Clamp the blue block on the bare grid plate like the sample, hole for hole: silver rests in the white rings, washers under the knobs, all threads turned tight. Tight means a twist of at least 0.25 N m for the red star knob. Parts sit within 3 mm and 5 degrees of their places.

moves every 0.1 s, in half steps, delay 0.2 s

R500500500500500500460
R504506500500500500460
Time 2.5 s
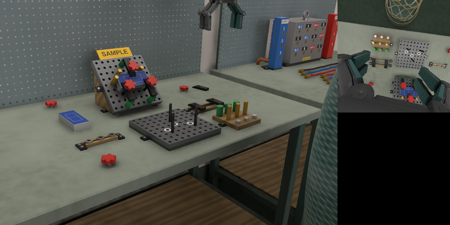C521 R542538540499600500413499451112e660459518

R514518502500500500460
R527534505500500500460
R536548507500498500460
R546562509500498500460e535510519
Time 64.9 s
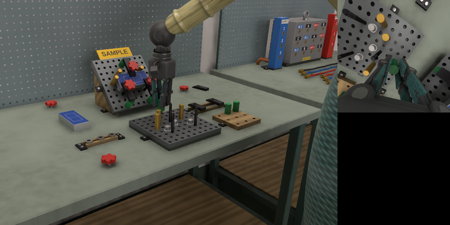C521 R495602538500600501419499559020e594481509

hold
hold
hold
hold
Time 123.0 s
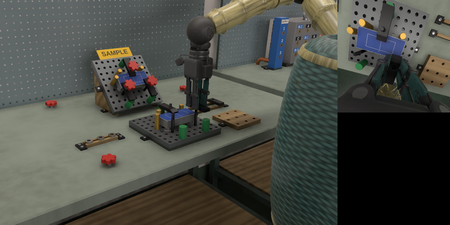C521 R525595522501600498578501563026e622504586

R499508498
R500508500
R500508500
R500510500
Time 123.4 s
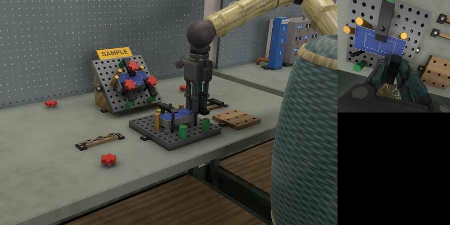C521 R525598522501600498578501563026e621505587

R500508500
R500508500
R499508498e497508504
R499506498e497508504
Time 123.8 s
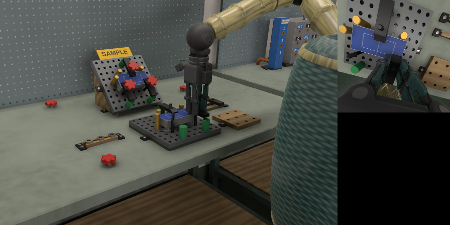C521 R525600522501600498578501563026e621506587

hold
hold
R500500500500502500511
hold
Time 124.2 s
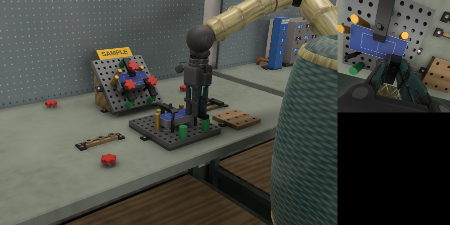C521 R525601522501600498578501563026e620507587

hold
hold
R501492497
R502478499
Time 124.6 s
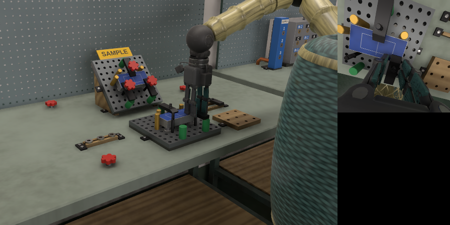C521 R525601522501600498578501562037e620507587

R500454500
R498432501e520476491
R508442521e536488501
R521476563e557512518
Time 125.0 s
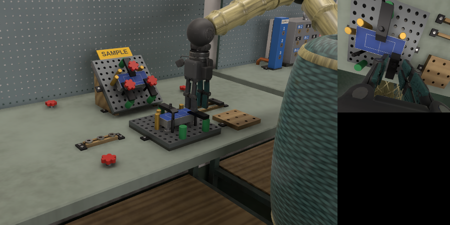C521 R525596522501600498578501562037e622504586

R529506595e571530529
R532516602e573536528
R532516597e571536524
R532516597502498499500e567536521
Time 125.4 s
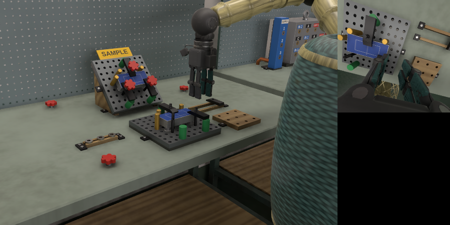C521 R529590534500600497578501562037e633506589

R531518600e563534517
R531518600e560532514
R531516598e559532512
R531518598e553532510
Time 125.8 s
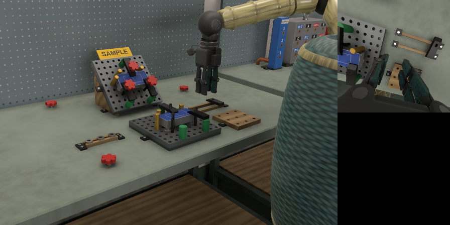C521 R537594558501600497577501563037e649514594

R531522598e548532508
R530526592e543530506
R527530580e534528506
R519530560e522524505
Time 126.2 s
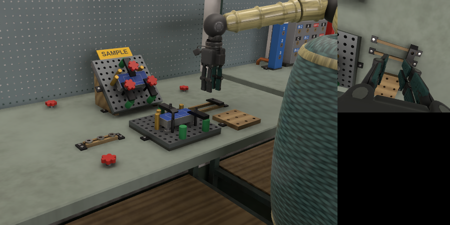C521 R544598580500600497577501563037e661522596

R512528541
R506524522
R502516508
R499510503
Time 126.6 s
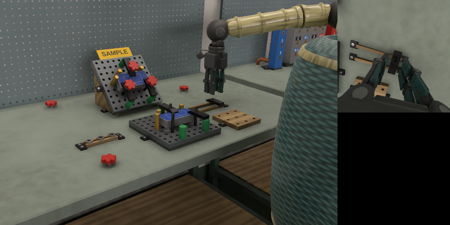C521 R548604591500600497577501563037e667527598

hold
R499502498
hold
hold
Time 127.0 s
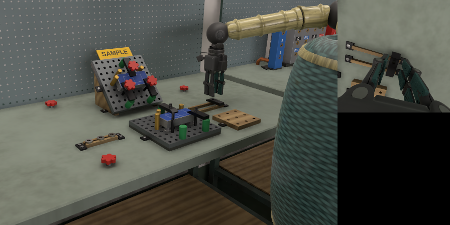C521 R548607593500600498577501563037e667528598

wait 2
R500508500
R500520500
R500528500
R500528500
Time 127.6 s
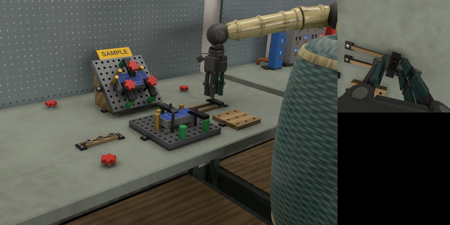C521 R548608593500600498577501563037e667528598

R499522498
R499514498
R500508500
R500504500e502510504
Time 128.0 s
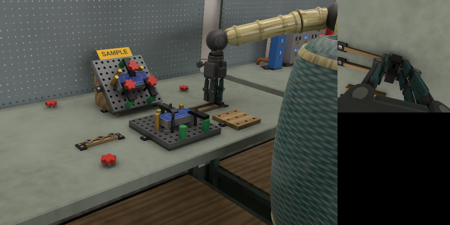C521 R548614593500600498577501563037e666530599

hold
hold
hold
R501500497500500500463
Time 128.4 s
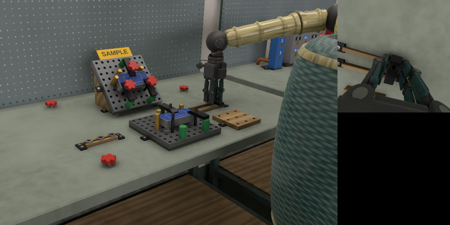C521 R548615593500600498577501563037e666531599

hold
hold
hold
hold
hold
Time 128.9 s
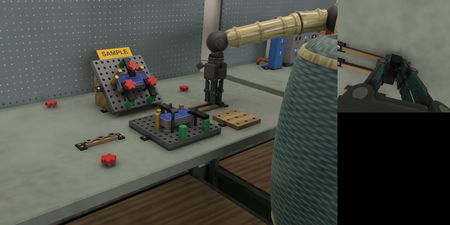C521 R548615593500600498577501563026e666531599

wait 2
R500484500
R499466498
R492448488
R485438474
R474444448e477470493
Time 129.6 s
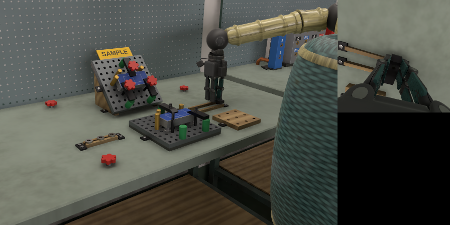C521 R548611593500600498577501563026e666530599

R462454423e460470494
R456470410e446468494
R454476407500500500500e441468492
R455482408e438470491
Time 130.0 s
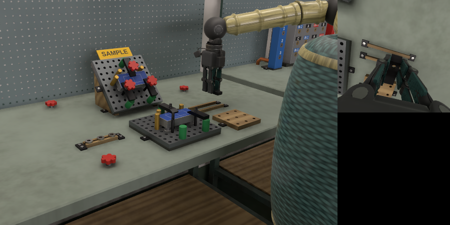C521 R544601585500600498578501563026e661523597

R455486408e436472490
R455486408e432472487
R457486408e431472484
R455486408e427472481
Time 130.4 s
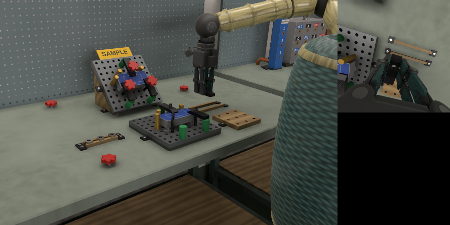C521 R533596562501600499578500563026e647516595

R455486408e426472479
R455488408e425472476
R455486408e425474471
R455486408e424476469
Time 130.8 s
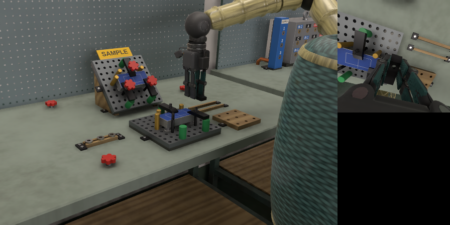C521 R524594544501600499578500563026e631509591

R455486408e422476466
R457490412e426478464
R460494415e429482462
R468500431e444488469
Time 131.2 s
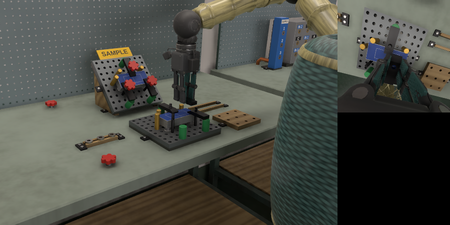C521 R513591522501600498578500563026e613504584

R476508454e457496478
R487514477e477504493
R497516493
R500512500
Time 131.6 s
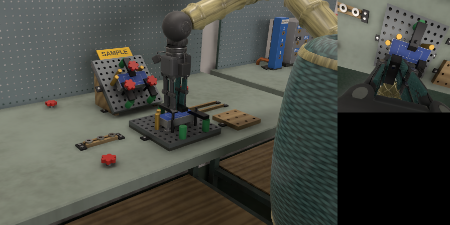C521 R506591507501600499578500563026e600501576

R501506502
hold
R500502500
R500500500
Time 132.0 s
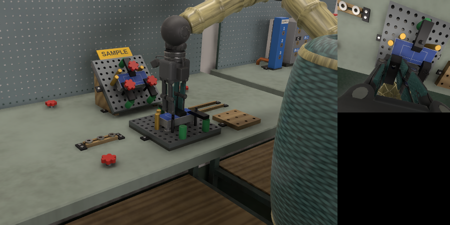C521 R506594506501600498578501563026e598502576

hold
hold
hold
R501502497
R501504497
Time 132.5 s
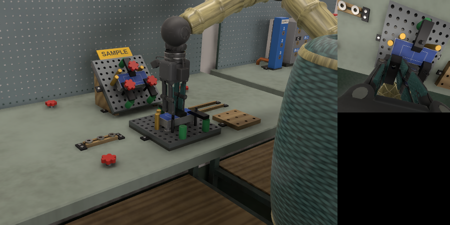C521 R506594506501600498578501563026e598502577

R502504499
R500506500
R500508500
R499508498
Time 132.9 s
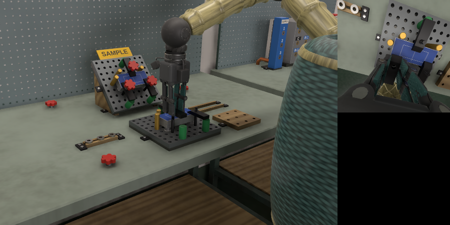C521 R506595506501600498578501563026e598502576

R499508498
R500510500
R500510500
R502508499
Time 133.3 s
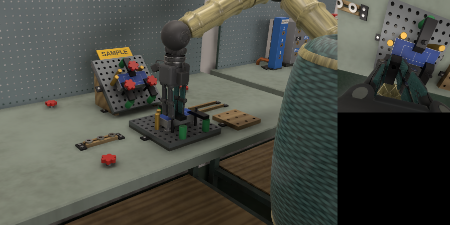C521 R506597506501600498578501563026e597503577

R502508499
R500510500
R500510500
R500510500e495510504
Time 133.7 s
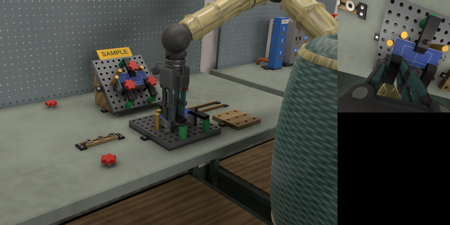C521 R506600506501600498578501563026e597503577

R499508498
R500506500
hold
hold
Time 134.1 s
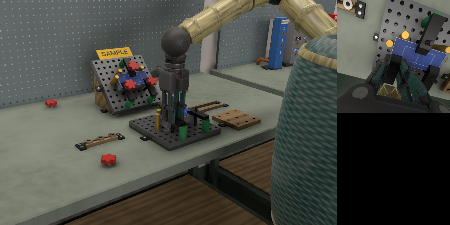C521 R506602506501600498578501563026e595505577

hold
R500498500
hold
hold
hold
R500500500500500500511
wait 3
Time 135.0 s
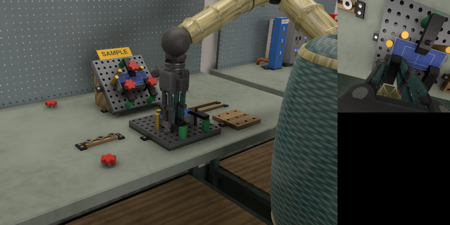C521 R506602506501600498578501563029e596505577

hold
R499490498
R499476498500502500500
R499456498500504500500
R495444498500506500500e512478492
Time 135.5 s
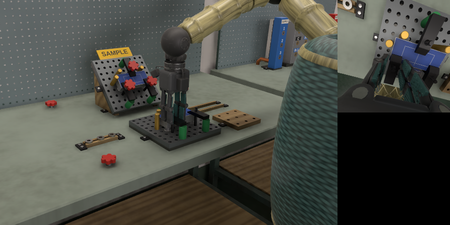C521 R506601506501600498578501563037e596505577

R475458494500516500500e493482486
R455482493500528500500e470486474
R444500489500536500500e457492469
R444506489500536500496
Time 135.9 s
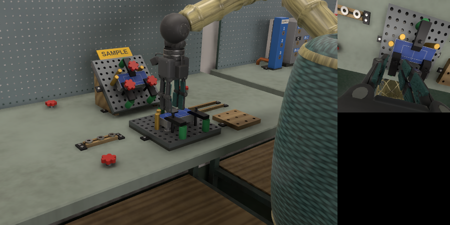C521 R504591505500600498582501558037e597500575

R445510490500536500500
R444510489500536500500
R444510489500536500500
R444512489501536502500
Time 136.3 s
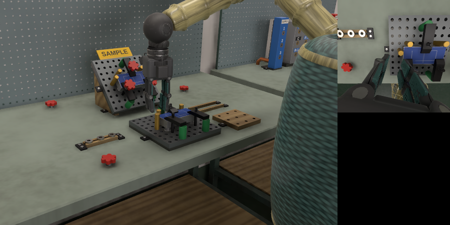C521 R491592503501600498594500533033e587499568

R445512490501536502500e457504469
R445512490501534502500
R445514490500534500500
R446514488500536500500
